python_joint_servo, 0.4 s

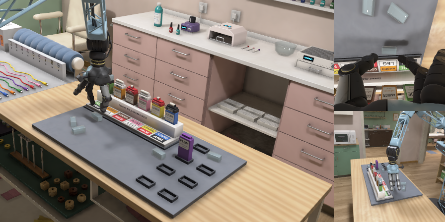R joints -10 58 32 97 -45 38 -41, 646 372 931, -1 1 -100, -28 96 1, 53, tips 0 -43 175, 30 123 159, 0 33 177, -30 123 158. Torso joints 678. Camera 172 -1129 1692, 43 79 -44, 89 -44 8
arm.servo_j([-0.167, 1.019, 0.555, 1.688, -0.781, 0.671, -0.717])
arm.gripper.move(0.053)
arm.move_thumb(0.000, -0.043, 0.175)
arm.move_index(0.030, 0.123, 0.159)
arm.move_middle(0.000, 0.033, 0.177)
arm.move_ring(-0.030, 0.123, 0.158)
torso.move(0.678)

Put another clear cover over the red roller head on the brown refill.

arm.servo_j([-0.170, 1.026, 0.549, 1.687, -0.785, 0.663, -0.714])
arm.gripper.move(0.061)
arm.move_thumb(0.000, -0.043, 0.176)
arm.move_index(0.030, 0.125, 0.157)
arm.move_middle(0.000, 0.042, 0.178)
arm.move_ring(-0.030, 0.125, 0.157)
